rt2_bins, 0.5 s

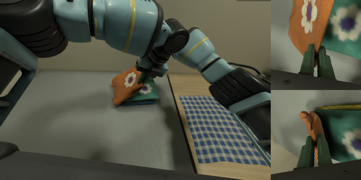R 635 35 966, -13 65 -75, 14 -73 -66, 8. L 513 12 968, 3 39 -92, 18 -91 -37, 8. Base. Head 6 49. Camera 209 8 1254, 66 7 -75, 10 -99 0

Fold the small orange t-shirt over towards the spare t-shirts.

0 131 111 113 115 125 129 237 131 111 113 116 127 128 237 128 128 128 128 128
